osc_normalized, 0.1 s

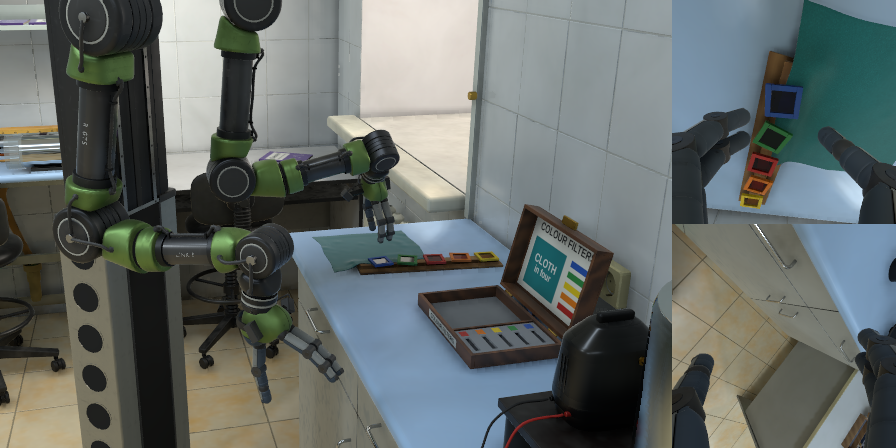R 400 -219 77, 52 0 -85, 85 0 52, 126, tips 0 -75 146, 12 74 147, -12 74 147. L 289 469 103, 10 10 -99, -68 73 0, 61, tips 0 40 145, 12 -38 146, -12 -38 146. Base. Camera 898 -1240 759, -37 87 -33, 92 39 1

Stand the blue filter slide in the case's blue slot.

[0.000, 0.000, 0.000, 0.000, 0.000, 0.000, -1.00, 0.000, 0.000, 0.000, 0.000, 0.000, 0.000, 0.000, 0.000, 0.000, 0.000, 0.000, 0.000, 0.000, 0.000, 0.000, 0.02, 0.000, 0.000, 0.000, 0.000, 0.000, 0.000, 0.000, 0.000, 0.000, 0.001, 0.002, -0.005]
